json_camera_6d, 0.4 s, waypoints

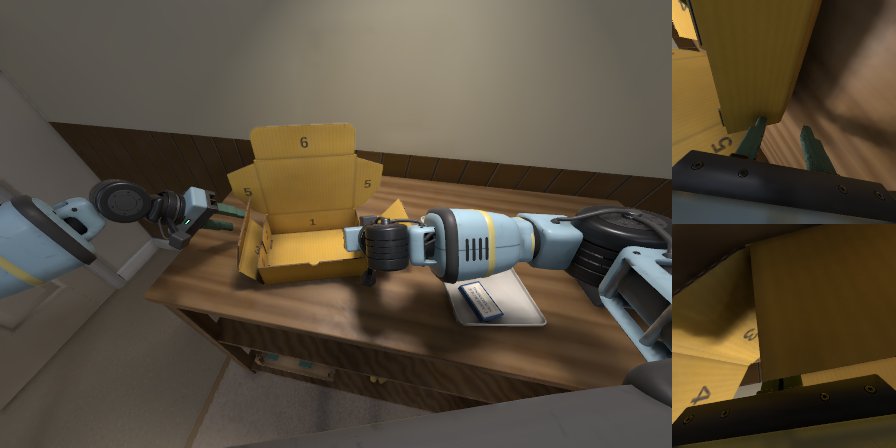R 62 19 581, -11 -8 99, -99 10 -10, 2. L -251 -9 553, 56 15 81, -75 52 42, 47. Base. Head -7 46. Camera 482, 0 -70 -72
{"right": {"position": [0.062, 0.019, 0.581], "rotation": [0.089, 0.992, 0.093, -0.990, 0.098, -0.100], "gripper": 0.002}, "left": {"position": [-0.251, -0.009, 0.553], "rotation": [0.361, 0.841, -0.402, -0.746, 0.520, 0.417], "gripper": 0.047}, "base": [0.000, 0.000, 0.000], "head": [-0.119, 0.800]}

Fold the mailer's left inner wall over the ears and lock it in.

{"right": {"position": [0.062, 0.025, 0.588], "rotation": [0.093, 0.992, 0.083, -0.990, 0.101, -0.100], "gripper": 0.004}, "left": {"position": [-0.195, -0.006, 0.564], "rotation": [0.364, 0.838, -0.407, -0.733, 0.527, 0.429], "gripper": 0.044}, "base": [0.000, 0.000, 0.000], "head": [-0.119, 0.800]}
